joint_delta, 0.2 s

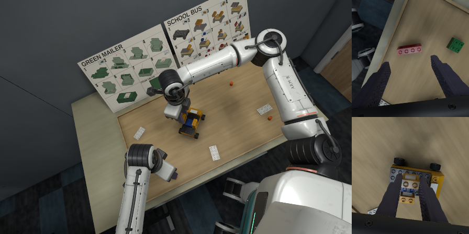R joints 114 57 -108 101 -76 91 42, 455 -304 126, -1 0 -100, -1 -100 0, 31. L joints 109 -3 -99 73 111 -86 -28, 446 -76 132, 0 0 -100, 98 -20 0, 78. Torso joints 281. Base. Camera 266 -53 811, 29 -32 -90, -92 -35 -17

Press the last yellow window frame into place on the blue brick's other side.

R484504496508487482503469 B500500500
